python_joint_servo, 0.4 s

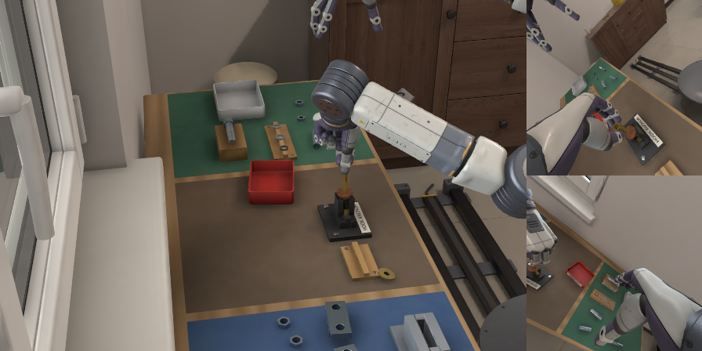R joints 105 38 -73 102 74 -97 61, 559 -132 293, 0 0 -100, 100 0 0, 96, tips 15 -12 123, 21 106 124, 4 106 125, -13 107 122, -28 104 102. L joints 76 21 -49 62 95 -99 -62, 617 103 135, 0 0 -100, 20 98 0, 12, tips 15 -33 125, 24 -61 125, 6 -60 126, -10 -40 66, -21 -39 59. Torso joints 579. Camera 910 1275 867, -10 -84 -53, -99 14 -3
right.servo_j([1.841, 0.656, -1.275, 1.788, 1.294, -1.690, 1.073])
right.gripper.move(0.096)
right.move_thumb(0.015, -0.012, 0.123)
right.move_index(0.021, 0.106, 0.124)
right.move_middle(0.004, 0.106, 0.125)
right.move_ring(-0.013, 0.107, 0.122)
right.move_little(-0.028, 0.104, 0.102)
left.servo_j([1.322, 0.370, -0.857, 1.087, 1.652, -1.719, -1.077])
left.gripper.move(0.012)
left.move_thumb(0.015, -0.033, 0.125)
left.move_index(0.024, -0.061, 0.125)
left.move_middle(0.006, -0.060, 0.126)
left.move_ring(-0.010, -0.040, 0.066)
left.move_little(-0.021, -0.039, 0.059)
torso.move(0.579)

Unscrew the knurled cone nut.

left.servo_j([1.321, 0.370, -0.857, 1.086, 1.651, -1.718, -1.078])
left.gripper.move(0.000)
left.move_thumb(0.015, -0.037, 0.124)
left.move_index(0.024, -0.058, 0.125)
left.move_middle(0.006, -0.057, 0.125)
